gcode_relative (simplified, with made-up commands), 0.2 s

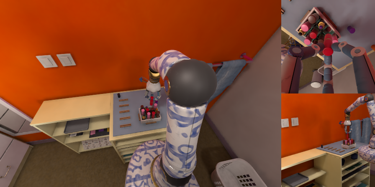R 455 -19 1024, 0 0 -100, 28 -96 0, 17, tips 0 -17 146, 14 8 146, -14 8 146. Base. Camera 18 137 1551, 67 -12 -73, -18 -98 0

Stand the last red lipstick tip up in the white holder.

G91 G1 X0.8 Y-1.1 Z-22.8 A0.1 B0.5 C0.0 S2.5
